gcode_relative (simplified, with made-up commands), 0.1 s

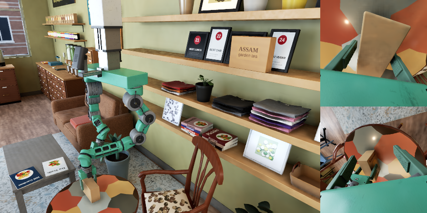R 184 -23 871, 37 -6 -93, -91 15 -38, 104. L 314 93 771, 0 0 -100, -99 13 0, 86. Base. Camera 947 1346 1845, -70 -63 -34, -67 74 0

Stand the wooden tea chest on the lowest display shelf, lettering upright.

T2 G91 G1 X0.0 Y-0.2 Z-8.3 A0.1 B0.2 C0.3 S82.9
